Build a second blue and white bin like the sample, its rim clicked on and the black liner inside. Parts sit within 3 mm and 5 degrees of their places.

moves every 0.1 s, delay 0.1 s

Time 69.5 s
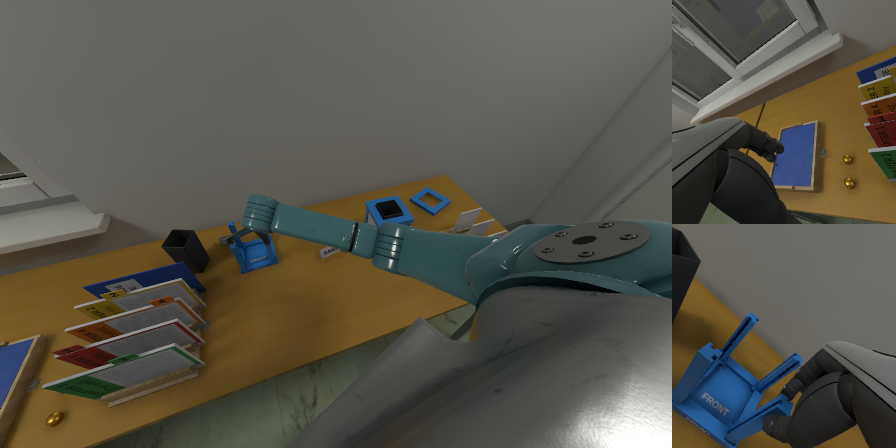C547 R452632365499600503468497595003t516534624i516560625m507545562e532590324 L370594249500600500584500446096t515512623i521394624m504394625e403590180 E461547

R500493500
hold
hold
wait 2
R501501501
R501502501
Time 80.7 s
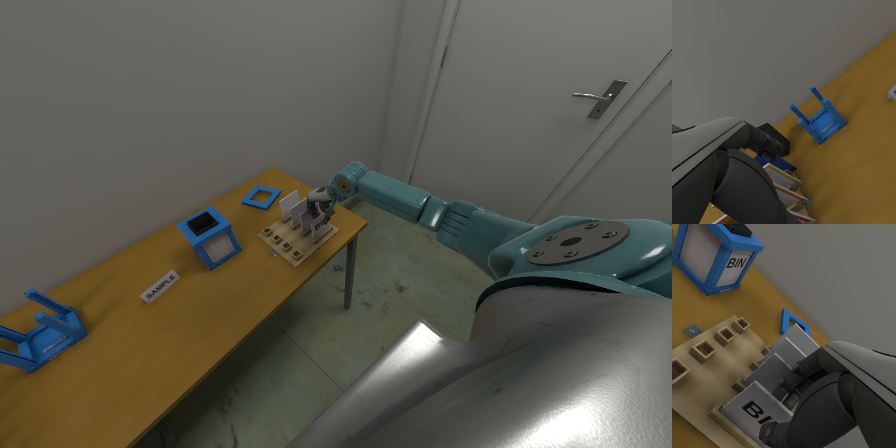C547 R489637391500600500424500565025t515527624i521566626m504567625e564583330 L370594249500600500584500446096t515512623i521394624m504394625e403590180 E461547

Rt500505500i500494500m500495500
Rt500505500i500494500m500495500
Rt500504500i500494500m500495500
Rt500504500i500494500m500495500
Rt500505500i500493500m500495500
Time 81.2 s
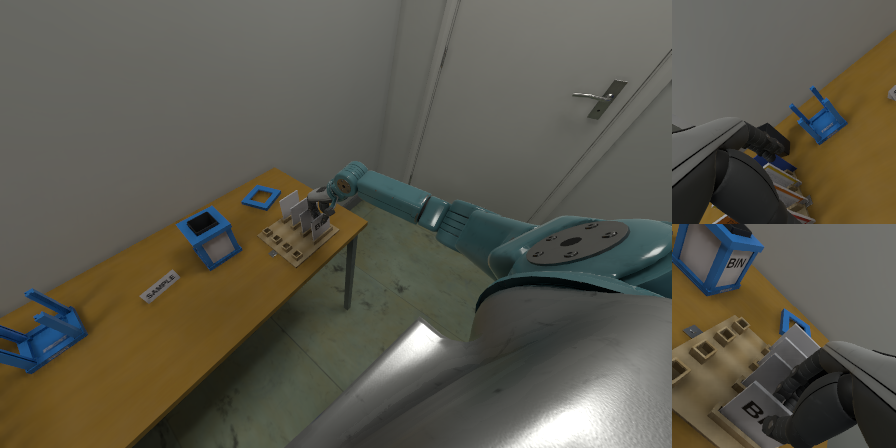C547 R489637391500600500424500565008t515535624i521556626m504558625e564583330 L370594249500600500584500446096t515512623i521394624m504394625e403590180 E461547

Rt500505500m500495500
Rt500503500i500497499m500495500
Rt502516494i499487495m500496498
Rt504533483i497477488m501491494
Rt507543472i496470481m501487491
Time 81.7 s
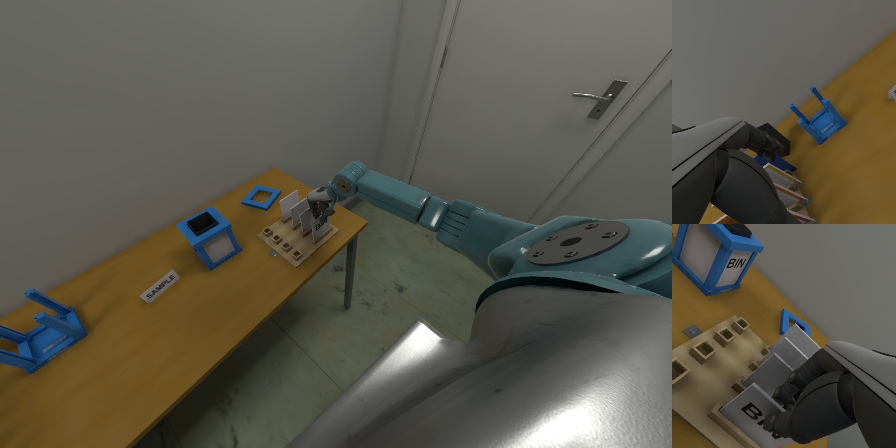C547 R489637391500600500424500565000t515538625i522552626m504553625e564583330 L370594249500600500584500446096t515512623i521394624m504394625e403590180 E461547

Rt506541474
Rt506542474i496468481m500486492
R500497500
R500492499
R500482500
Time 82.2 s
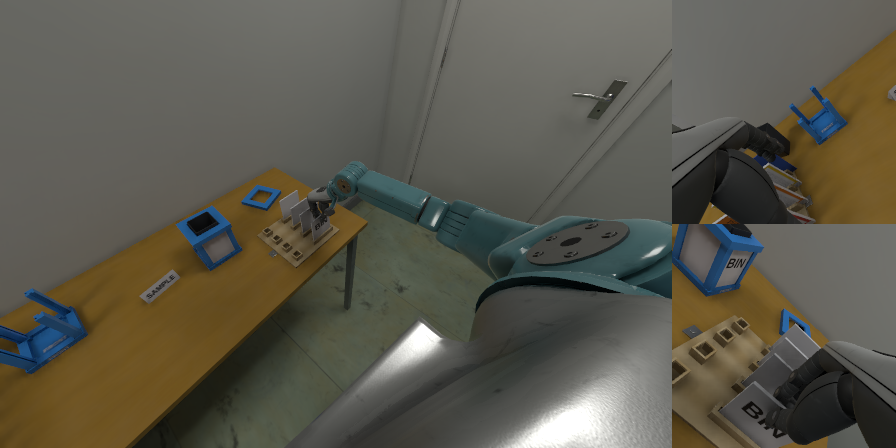C547 R489637390500600500424500565000t516540624i521551626m506552624e564583331 L370594249500600500584500446096t515512623i521394624m504394625e403590180 E461547

R500470500
R500458500
R499448500
R495445498500503499500
R488447495500506499500
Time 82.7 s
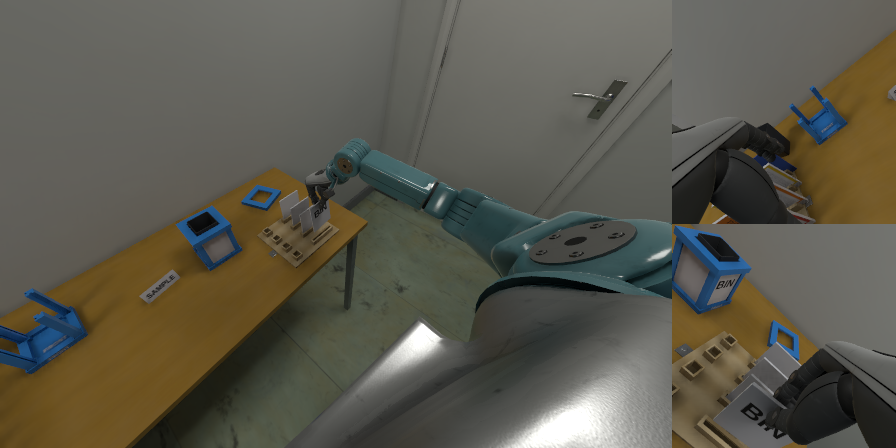C547 R489616390500600500425500566000t515540624i521551626m506553625e566576335 L370594249500600500584500446096t515512623i521394624m504394625e403590180 E461547

R477457490499510500500
R466470486499514500500
R459483483500518500500
R455493481500520500500
R457498481500519500500
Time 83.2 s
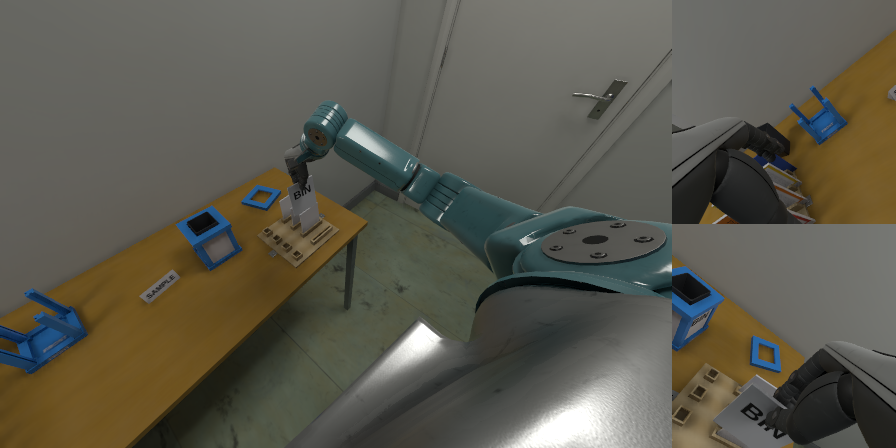C547 R473599384500600500443500582000t515540624i521551626m506553625e548575338 L370594249500600500584500446096t515512623i521394624m504394625e403590180 E461547

R463500484501516500500
R473500489501512500500
R483501493500508500500
R491500496500504500500
hold
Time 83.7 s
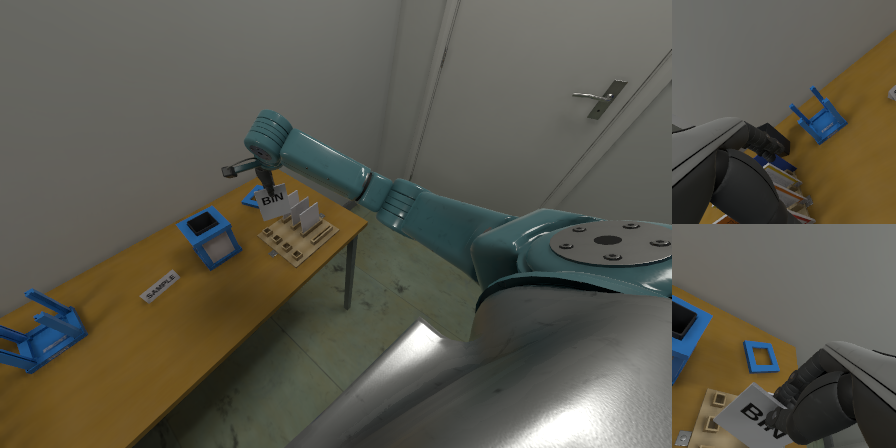C547 R458599377500600500463500593000t515540624i521551626m506553625e533576335 L370594249500600500584500446096t515512623i521394624m504394625e403590180 E461547

hold
hold
B501503504
Rt508542474 B505510514
B510521527
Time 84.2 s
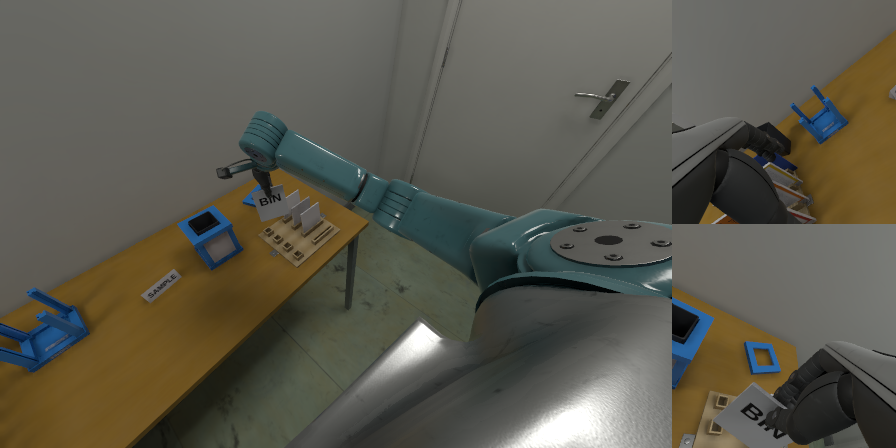C547 R457599377500600500464500593000t515540624i521551626m506553625e532576335 L369593249500600500584500446096t515512623i521394624m504394625e402590179 E461547

B515532541
B518541554
B520548563
B522553569
B523555572
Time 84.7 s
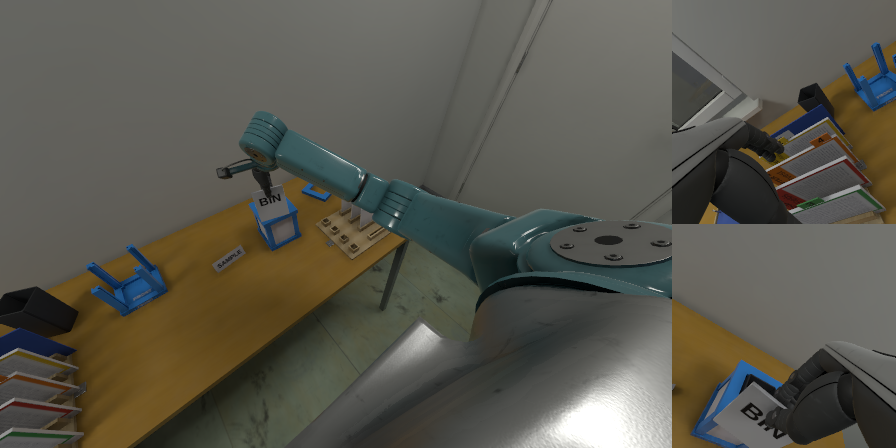C547 R457599377500600500464500593000t516540624i521551626m506553625e533576335 L370594249500600500584500446096t515512623i521394624m504394625e403590179 E461547

B523555572
B522553568
B520547561
B517540552
B513531541
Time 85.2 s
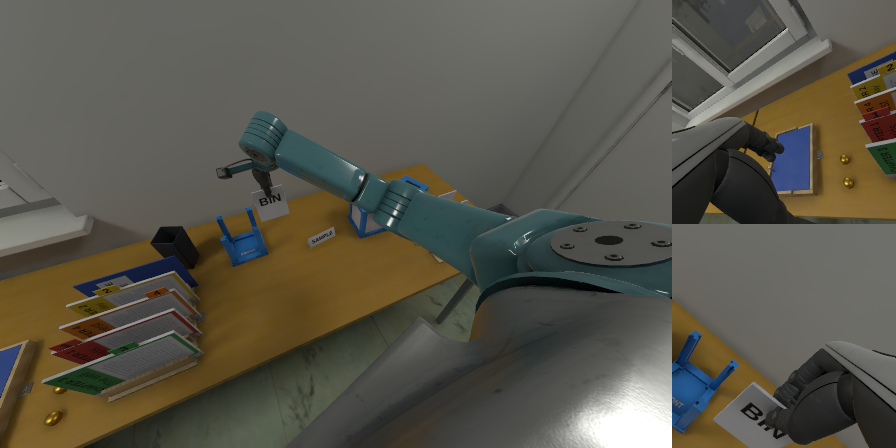C547 R458599377501600500464500593000t516540624i521551626m506553625e534576336 L370594249500600500584500446096t515512623i521394624m504394625e404590180 E461547

B509521528
B504510514
hold
hold
hold
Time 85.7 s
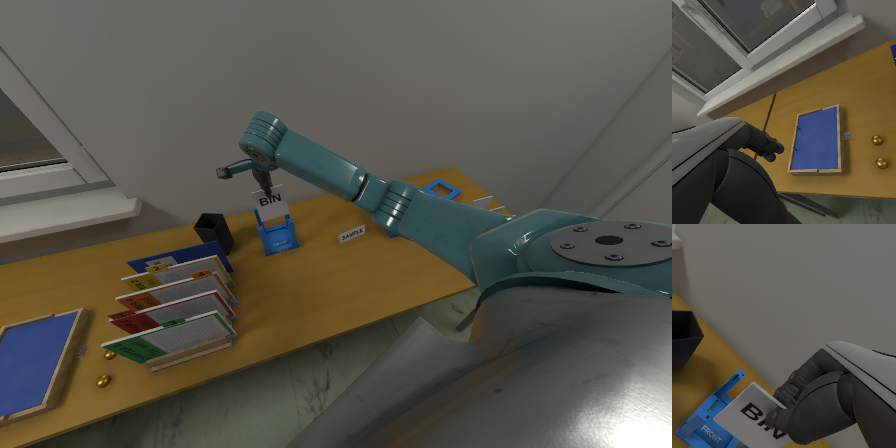C547 R458599377500600500464500593000t516540624i521551626m506553625e533576335 L370594249500600500584500446096t515512623i521394624m504394625e403590180 E461547

hold
hold
hold
R499501500501501501500
R498504500503502503500
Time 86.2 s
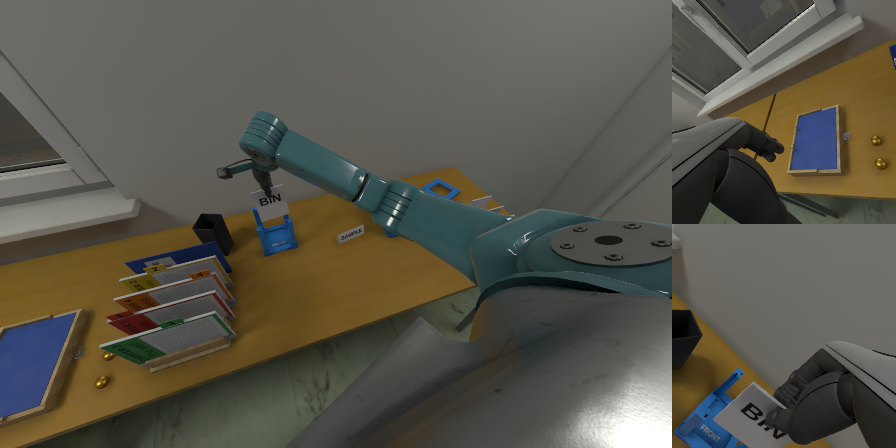C547 R457600377500600501464499593000t516540624i521551626m506553625e533576335 L370594249500600500584500446096t515512623i521394624m504394625e403590180 E461547

R497512499504502504500
R498518499504502504500
R498517500
R499513500501501501500
R500507500
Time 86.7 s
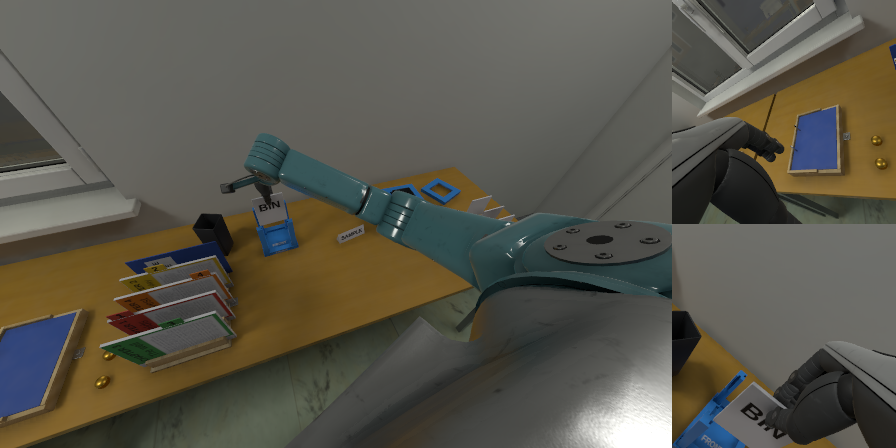C547 R456607377495600506467493594000t516540624i521551626m506553625e535581333 L370594249500600500584500446096t515512623i521394624m504394625e403590180 E461547

hold
R500500500
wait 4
R501500500
hold
hold
hold
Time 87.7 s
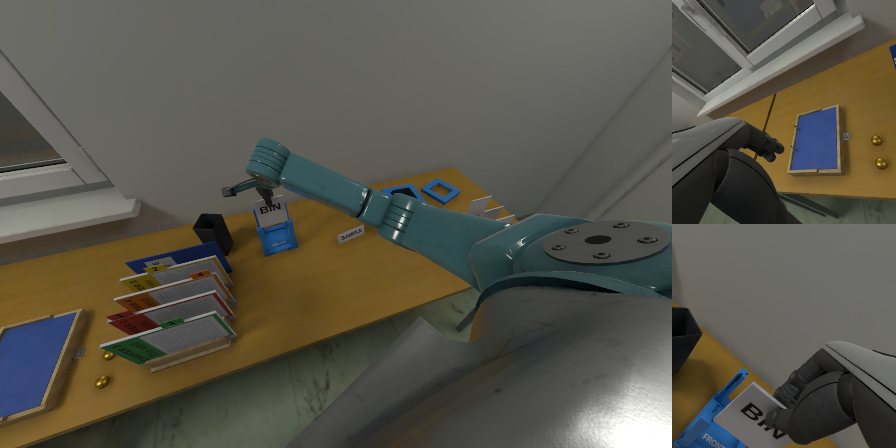C547 R456607377495600506467493594000t516540624i521551626m506553625e536581332 L370594249500600500584500446096t515512623i521394624m504394625e403590180 E461547

R500502500
R500504500t509542473i496469481
R499506500
R499507500
hold
hold
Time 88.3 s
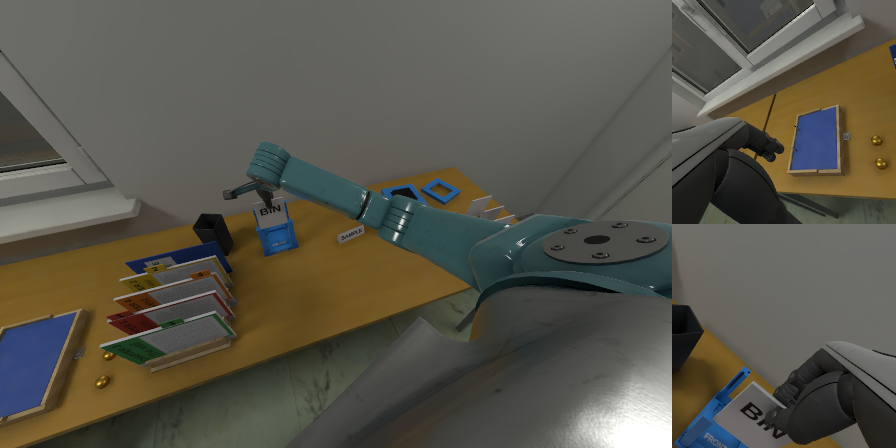C547 R456610377495600506467493594000t516540624i522551626m506553625e536582332 L370594249500600500584500446096t515512623i521394624m504394625e403590180 E461547

hold
R500504500
R500509500
R500515500
R501519500
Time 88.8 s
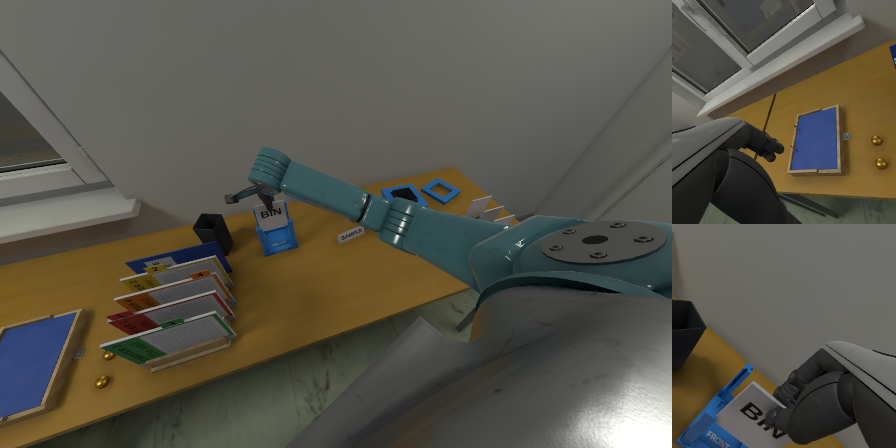C547 R456614377495600506467493594000t516540624i522551626m506553625e536583331 L370594249500600500584500446096t515512623i521394624m504394625e403590180 E461547

R501525500
R500529500
R500530500501501500500
R500529500
R500526499
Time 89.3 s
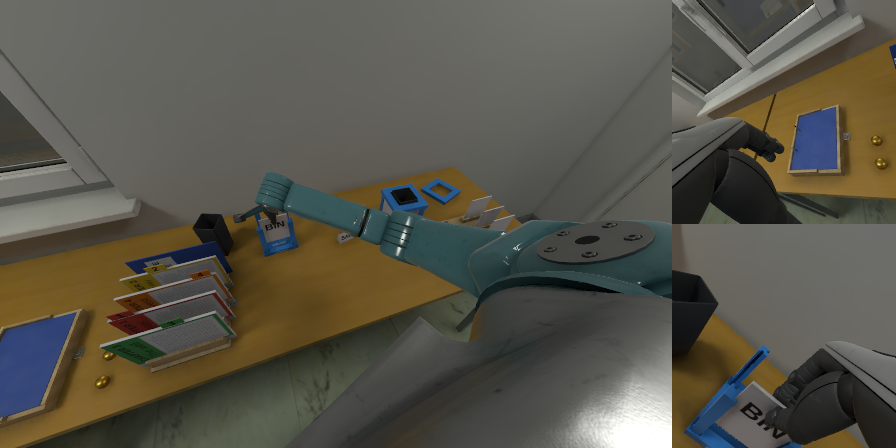C547 R456628377495600507468492594000t516540624i522551626m506553625e536588327 L370594249500600500584500446096t515512623i521394624m504394625e403590180 E461547

R500523499e500504497
R500517500
R501510501
R500505500
R500501500
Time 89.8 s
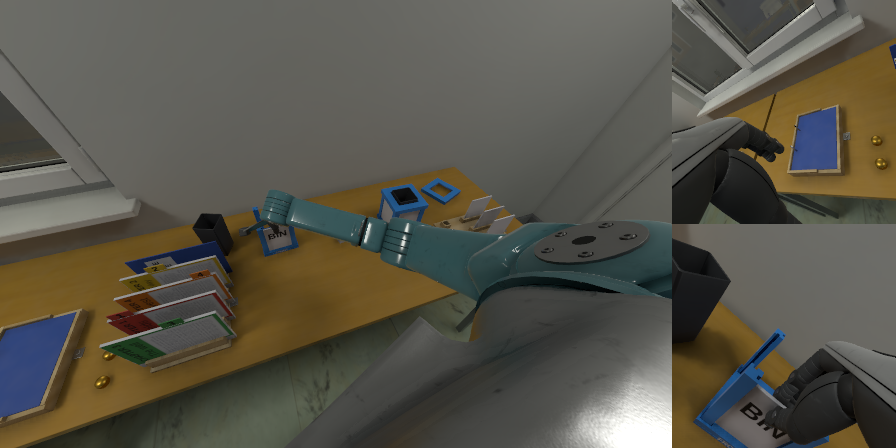C547 R456636377495600507468492594000t516540624i522551626m506553625e536590326 L370594249500600500584500446096t515512623i521394624m504394625e403590180 E461547

hold
hold
Rt504523490i497483493m499492496
Rt499500500i500499500m500499500
Rt500499500i499501500m500501500
Rt500499500i498502500m501502500
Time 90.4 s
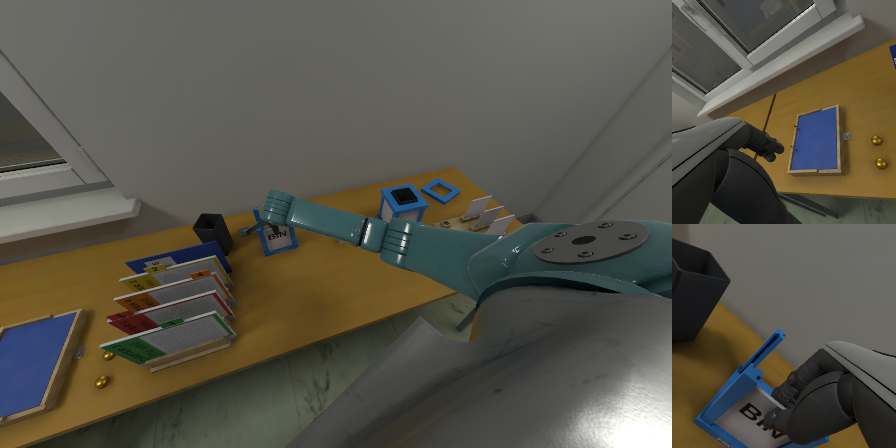C547 R456636377495600507468492594001t516537625i523552626m506553625e536590326 L370594249500600500584500446096t515512623i521394624m504394625e403590180 E461547

Rt500500499i500503499m500502499
Rt500499499i500507501m500503500
Rt500493499i500515499m500509500
Rt499489500i499515498m499511500
Rt499492501i499509499m498509501
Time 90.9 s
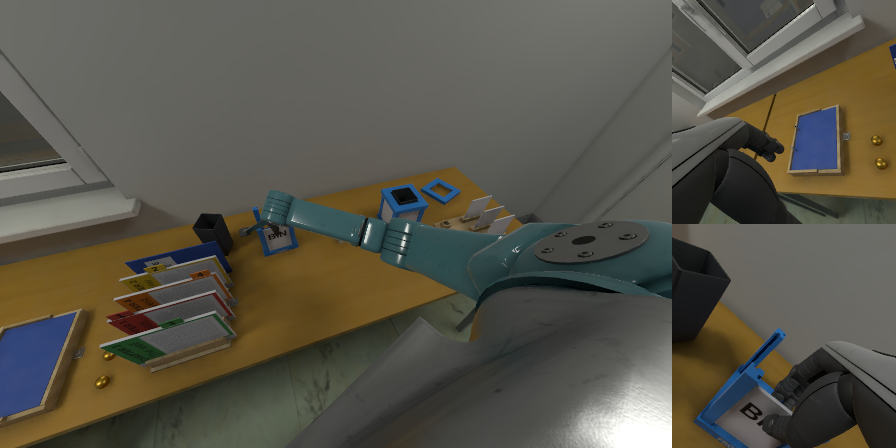C547 R456636377495600507468492594018t516530624i522564625m506562625e536590326 L370594249500600500584500446096t515512623i521394624m504394625e403590180 E461547

Rt499497501i499503500
hold
Ri500499500
R500497500
R500492500
R500483500500500499500
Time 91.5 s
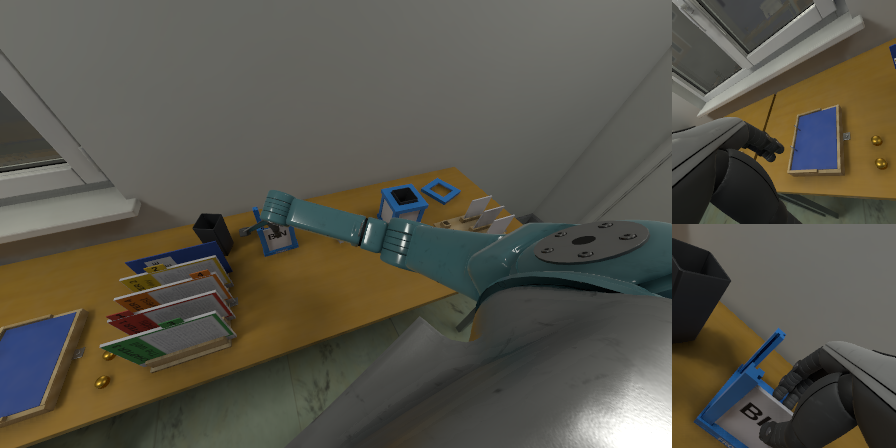C547 R456635377495600507468492594025t515527625i521567625m504567626e537589326 L370594249500600500584500446096t515512623i521394624m504394625e403590180 E461547

R500473500499500498500
R500464501497499498500
R502459502495499497500
R508464504496496497500
R517475507497492498500
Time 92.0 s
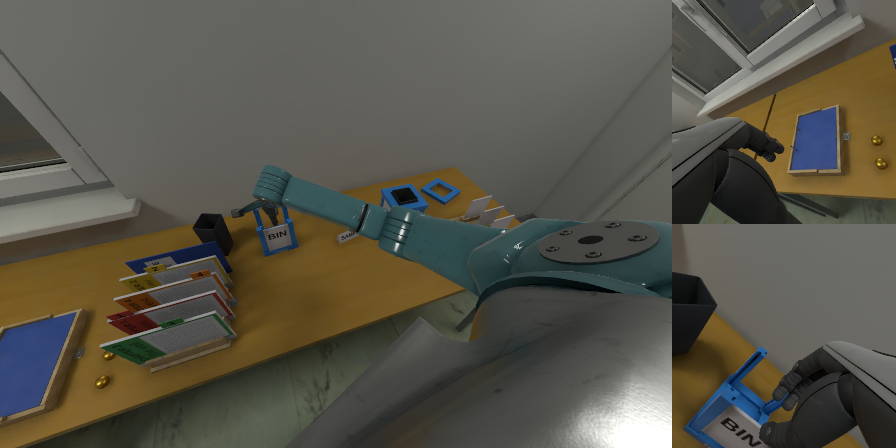C547 R457618377498600502466497594025t515527625i521567625m504567626e536583331 L370594249500600500584500446096t515512623i521394624m504394625e403590180 E461547

R528487510498488499500
R537495514499483500500e544491510
R544500516500480500500
R546500517500479500500
R542500515500481500500
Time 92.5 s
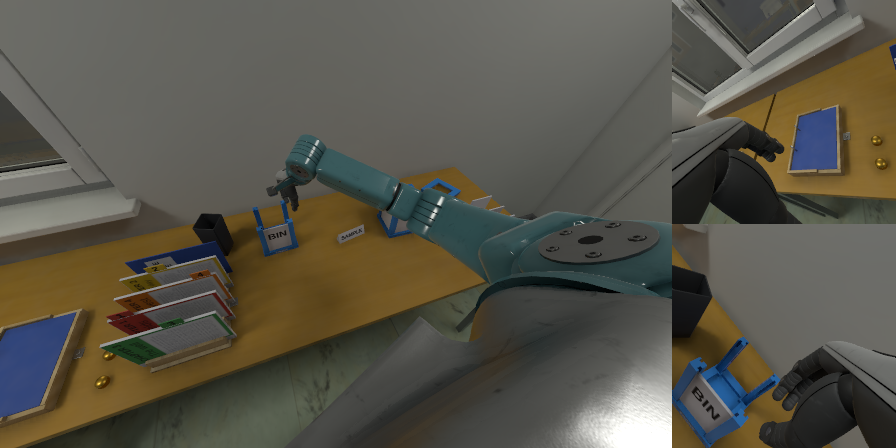C547 R475614384500600500441500581025t515527625i521567625m504567626e558578335 L370594249500600500584500446096t515512623i521394624m504394625e403590180 E461547

R534500512500484500500
R525500509500488500500
R516500506499493500500
R509500504500497500500
hold
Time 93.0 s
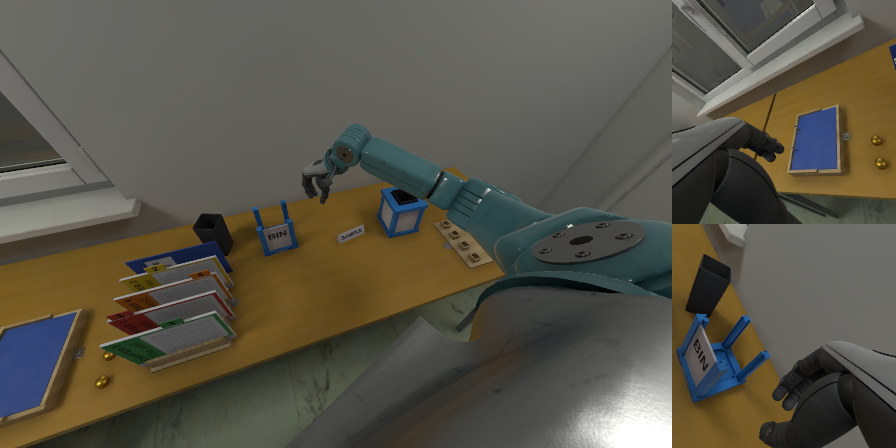C547 R489613389499600500425499566025t515527625i521567625m504567626e569574335 L370594249500600500584500446096t515512623i521394624m504394625e403590180 E461547

R500501500500499499500
hold
hold
hold
B499497496
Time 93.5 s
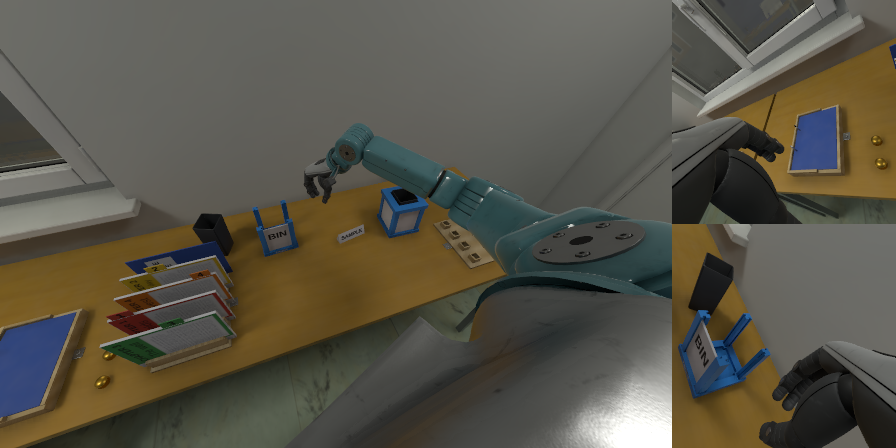C547 R490614389500600500424500565025t515527625i521567625m504567626e569574335 L370594249500600500584500446096t515512623i521394624m504394625e403590180 E461547

B497489487
B494479473
R503500501 B491468458
B488459446
B485452438
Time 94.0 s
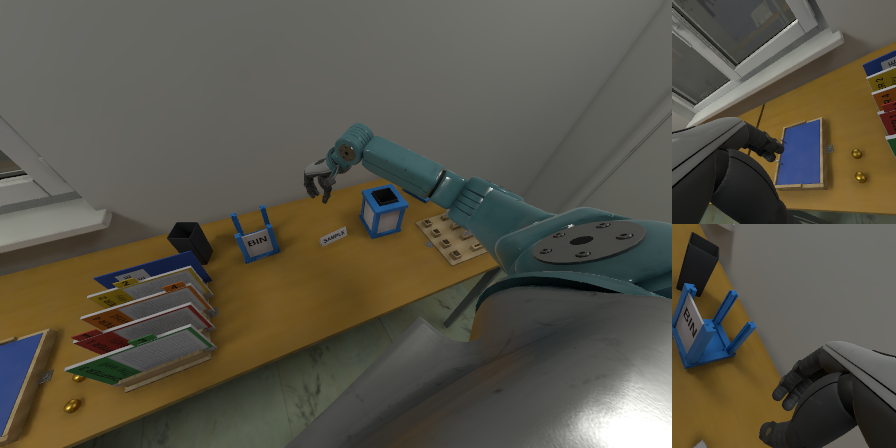C547 R490613389500600500424500565025t515527625i521567625m504567626e574574335 L370594249500600500584500446096t515512623i521394624m504394625e405590183 E461547

B484448432
B483446428
B482446428
B483448431
B485453438
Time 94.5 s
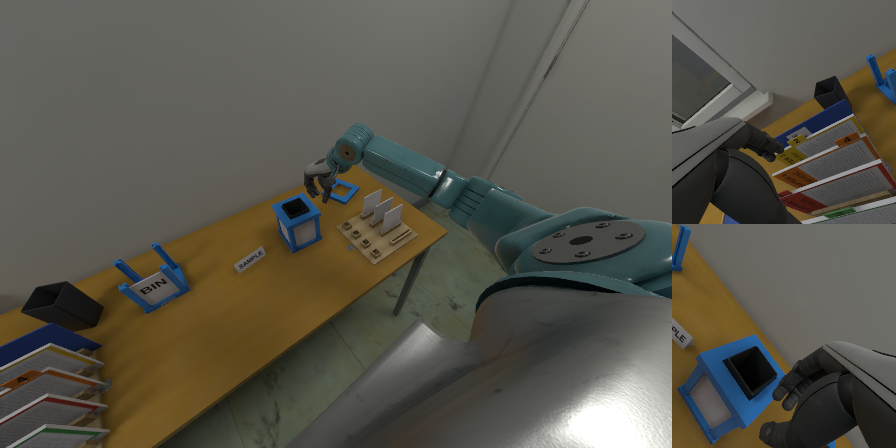C547 R490614389500600500424500565025t515527625i521567625m504567626e574574335 L370594249500600500584500446096t515512623i521394624m504394625e405590183 E461547

B488460447
B491468458
B494478471
B497489485
hold
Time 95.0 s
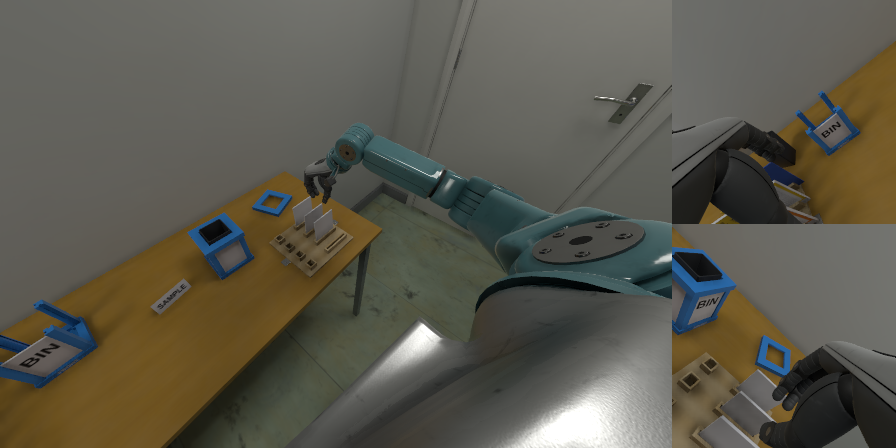C547 R489614389500600500424500565025t515527625i521567625m504567626e569574335 L369593249500600500584500446096t515512623i521394624m504394625e403590180 E461547

hold
hold
hold
hold
hold
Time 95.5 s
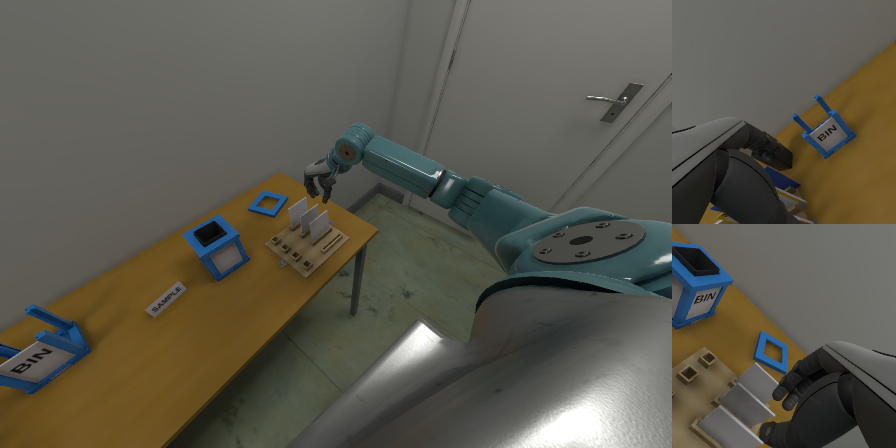C547 R490613389500600500424500565025t515527625i521567625m504567626e569574335 L370594249500600500584500446096t515512623i521394624m504394625e403590180 E461547

R500501500
R499507500
R499515500
R497528501
R496539501
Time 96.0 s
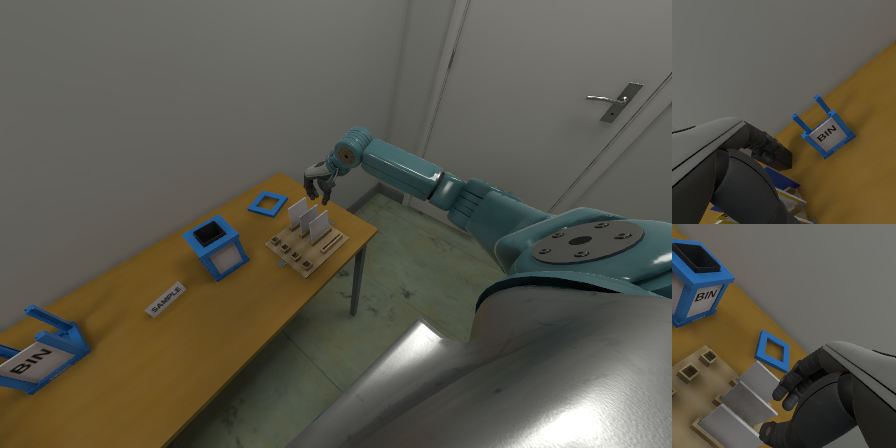C547 R489618389500600500424500565025t515527625i521567625m504567626e568577334 L370594249500600500584500446096t515512623i521394624m504394625e403590180 E461547

R496541500
R499536500
R500526501
R500518500
R500510500
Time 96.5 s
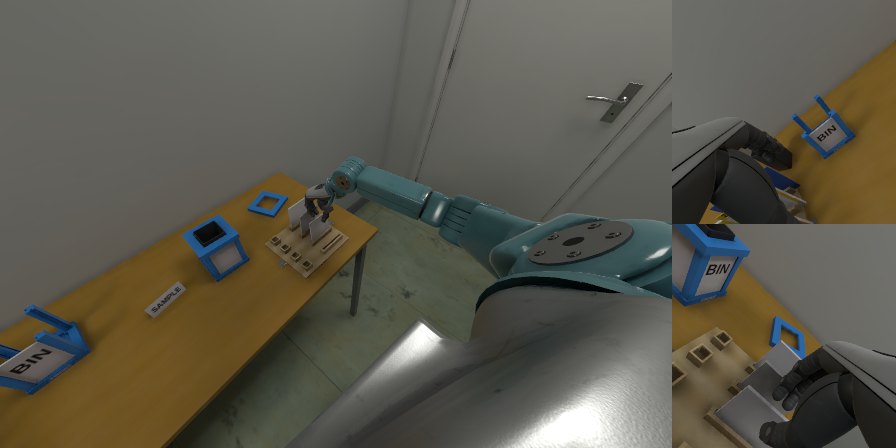C547 R488636389500600500424500565025t515527625i521567625m504567626e564582331 L370594249500600500584500446096t515512623i521394624m504394625e403590180 E461547

hold
hold
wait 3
R499499500
hold
hold
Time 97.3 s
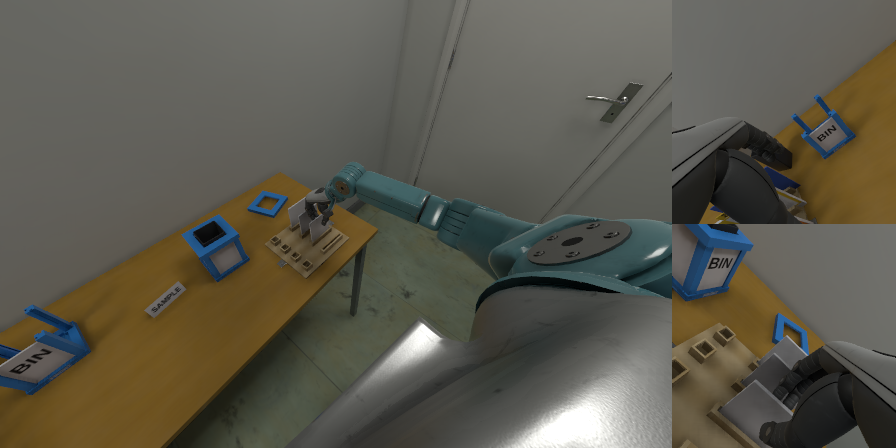C547 R488637389500600500424500565025t515527625i521567625m504567626e564583331 L370594249500600500584500446096t515512623i521394624m504394625e403590180 E461547

hold
Rt500506500i500496500m500494500
hold
Rt500506499i500496500m500494499
Rt500505499i500496500m500494499
Rt500504500i500496500m500495500
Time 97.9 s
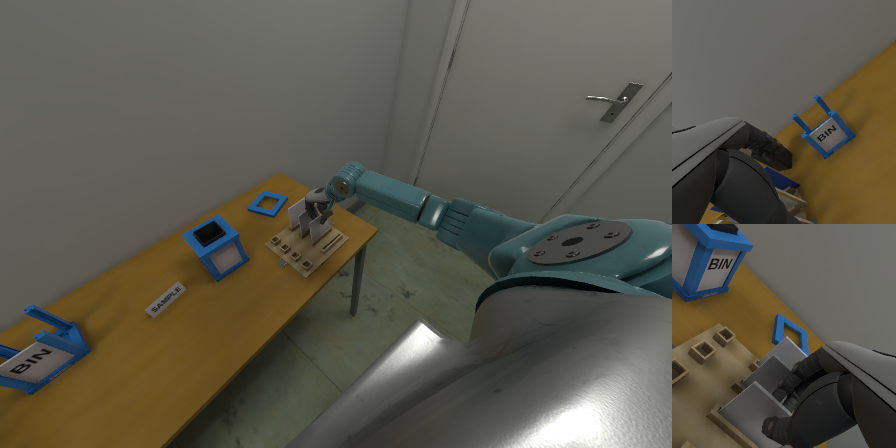C547 R488637389500600500424500565012t515534624i521562625m504559625e564583331 L370594249500600500584500446096t515512623i521394624m504394625e403590180 E461547

Ri500495500m500496500
Rt500503500i500495500m500495500
Rt500504500i500495500m500495500
Rt500504500i500495500m500495500
Rt500499500i500495500m500501500
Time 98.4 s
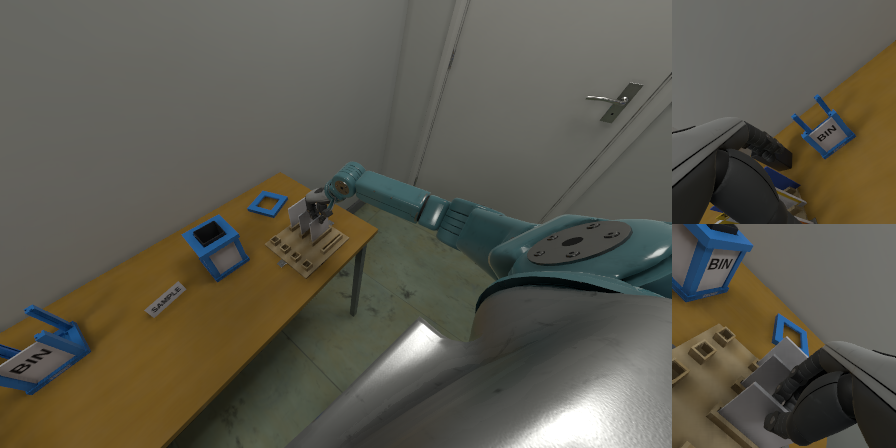C547 R488637389500600500424500565002t515537625i521555626m504553626e564583331 L370594249500600500584500446096t515512623i521394624m504394625e403590180 E461547

Rt501509497i499495498m500496498
Rt503526489i498486493m500491495
Rt506540477i498477486m501485491
Rt507543473i499474484m501484490
Rt507542474
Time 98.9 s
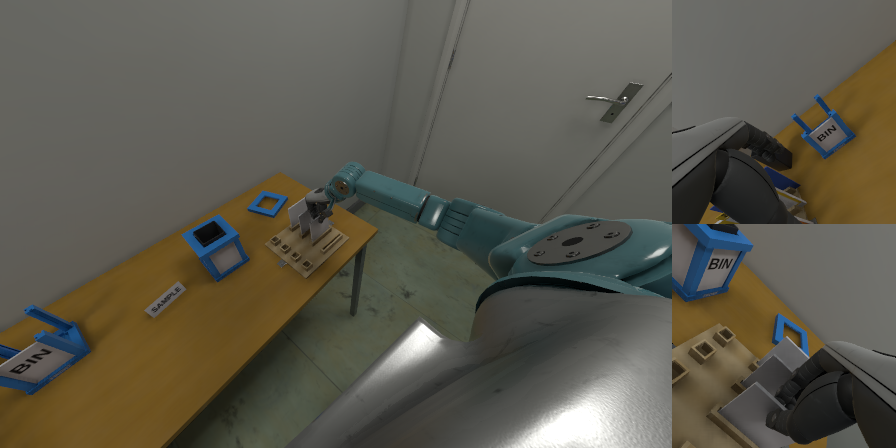C547 R488637389500600500424500565000t515540624i520552624m503553625e564583331 L370594249500600500584500446096t515512623i521394624m504394625e403590180 E461547

Rm502484491
R500497500
R500492500
R500483500
R500472500
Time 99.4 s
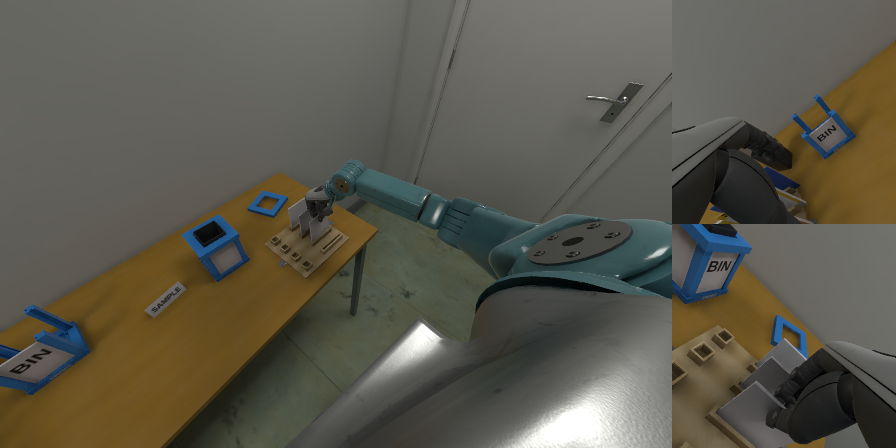C547 R488634389500600500424500565000t515540624i521552624m504553625e565582332 L370594249500600500584500446096t515512623i521394624m504394625e403590180 E461547

R500460500
R500451500
R499447500499503500500
R499448498499507500500
R498456496500513500500
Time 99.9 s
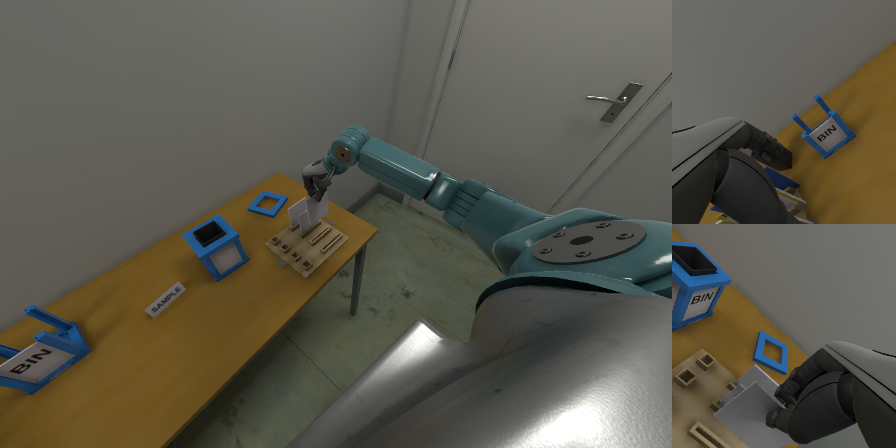C547 R488609389500600500427500569000t515540624i521552624m504553625e566574336 L370594249500600500584500446096t515512623i521394624m504394625e403590180 E461547

R496468495500520500500
R494480494500525500500
R494491494500527500500
R494497494500526500500
R495499494500523500500
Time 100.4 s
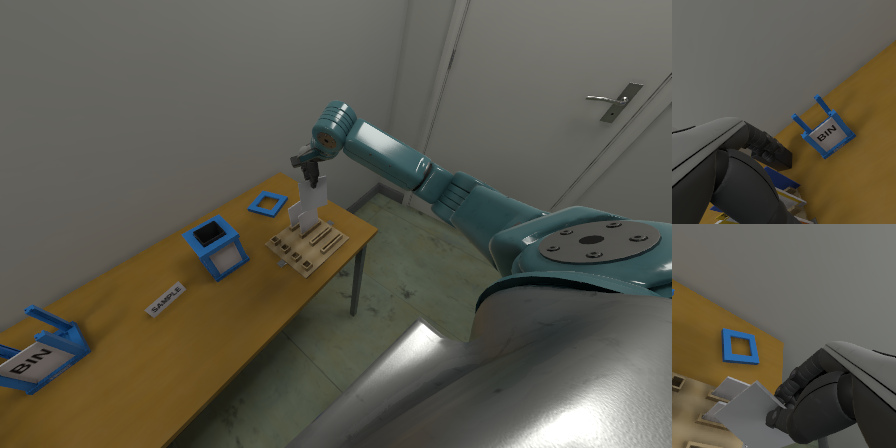C547 R485599386500600500463500593000t515540624i521552624m504553625e559574338 L370594249500600500584500446096t515512623i521394624m504394625e403590180 E461547

R496500495500517500500
R498501497500511499500
R499501499500506499500
hold
hold
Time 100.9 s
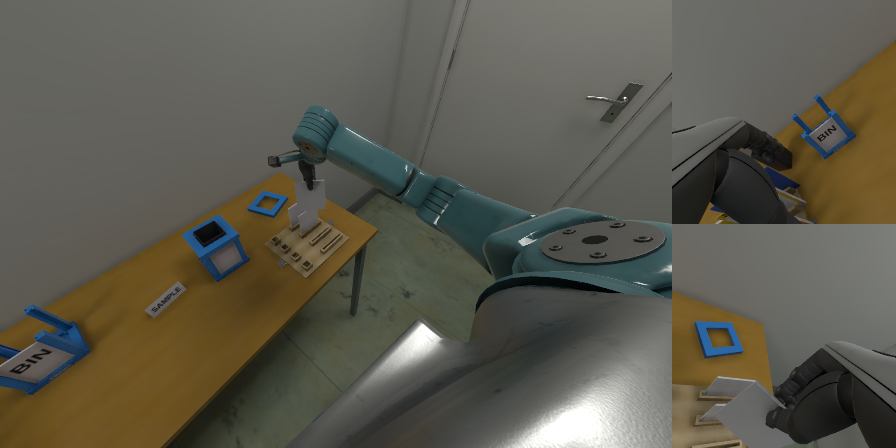C547 R484599385500600500481500598000t515540624i521552624m504553625e554576337 L370594249500600500584500446096t515512623i521394624m504394625e403590180 E461547

hold
B501502503
Rt505541474m501483490 B504507511
B509514523
R498500499500500500500 B513521536
B516528547
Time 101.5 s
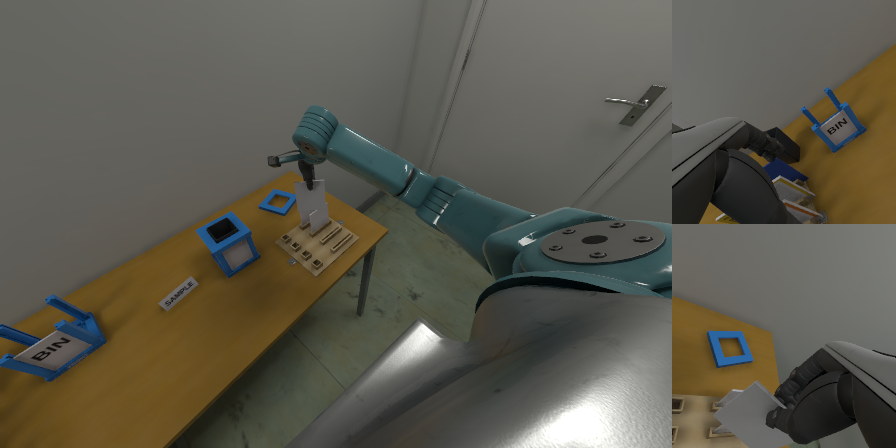C547 R484599385500600500481500598000t515540624i521552624m505553625e554576337 L370594249500600500584500446096t515512623i521394624m504394625e403590179 E461547

B519533557
R499499499 B522538564
B524541570
B525544574
B525545576
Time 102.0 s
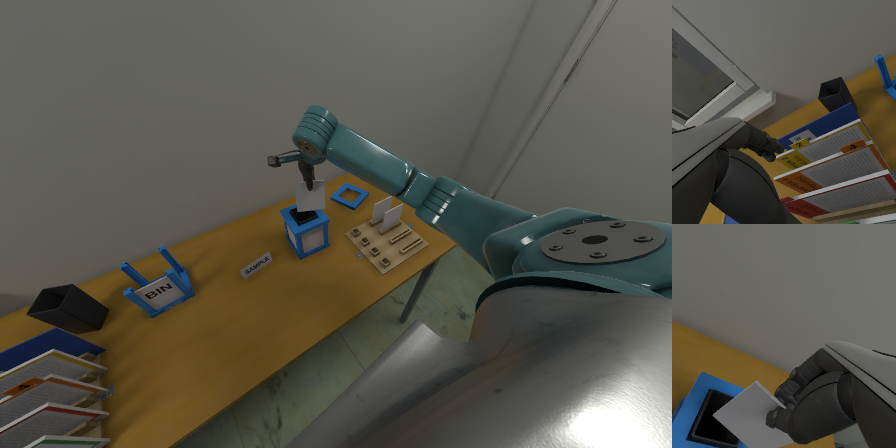C547 R484599384500600500481500598000t515540624i521552624m505553625e554576337 L370594249500600500584500446096t515512623i521394624m504394625e403590179 E461547

B524545575
B524543573
B523541568
B521537562
B518532554
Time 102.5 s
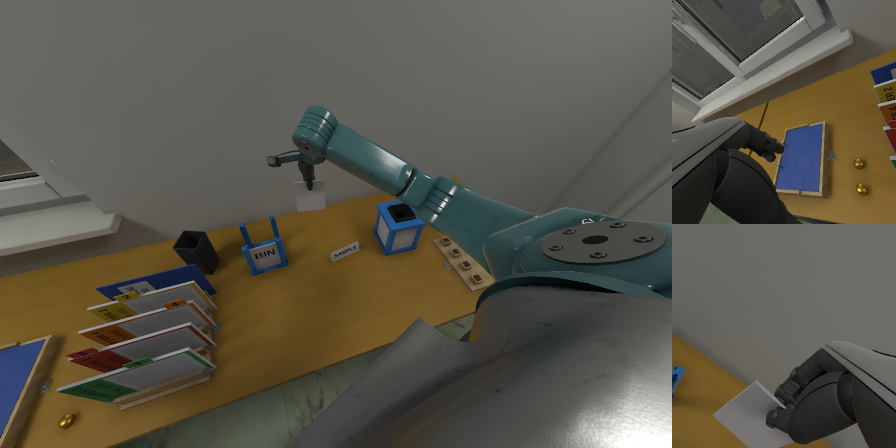C547 R484599385501600500481500598000t515540624i521552624m505553625e554576337 L370594249500600500584500446096t515512623i521394624m504394625e404590179 E461547

B515525544
B511519533
B507512521
B503505509
hold
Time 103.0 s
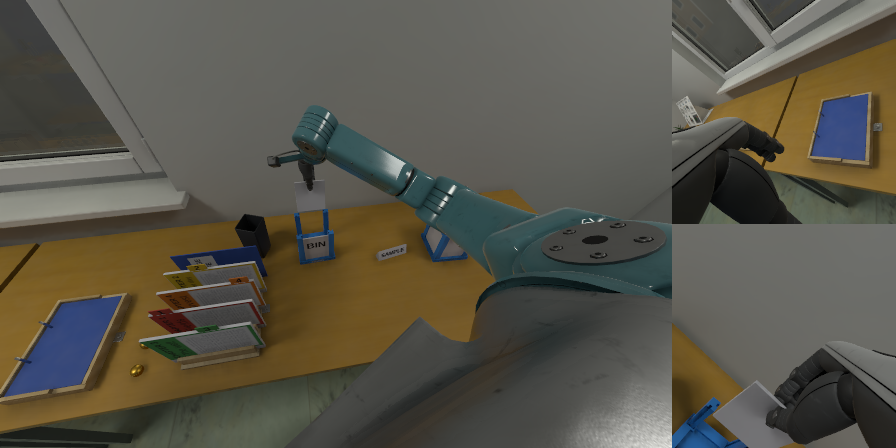C547 R484599385501600500481500598000t515540624i521552624m505553625e554576338 L370594249500600500584500446096t515512623i521394624m504394625e404590180 E461547

hold
hold
hold
hold
hold
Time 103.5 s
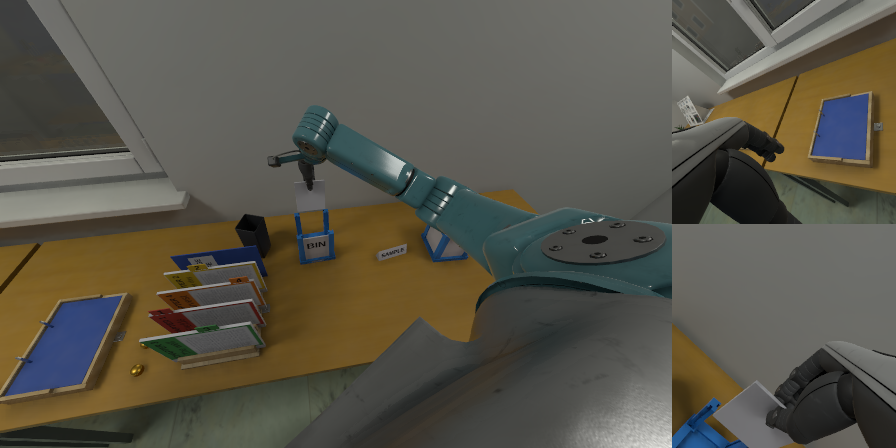C547 R484599385500600500481500598000t515540624i521552624m505553625e554576337 L370594249500600500584500446096t515512623i521394624m504394625e403590180 E461547

R499501504501499500500
R497503508503499500500
R496510512505499499500
R496517514505499499500
R497518509
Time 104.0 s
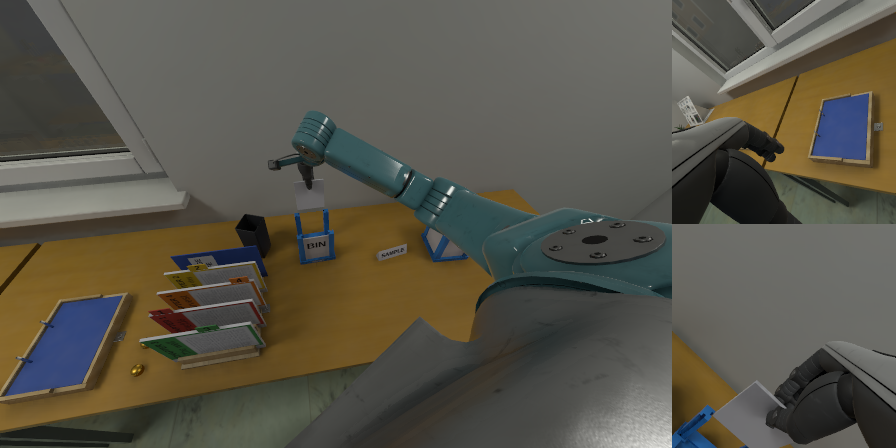C547 R483603389501600506479495598000t515540624i521552624m505553625e553577337 L370594249500600500584500446096t515512623i521394624m504394625e403590180 E461547

R499514503501499500500
R500508500
R501503500501500500500
hold
hold
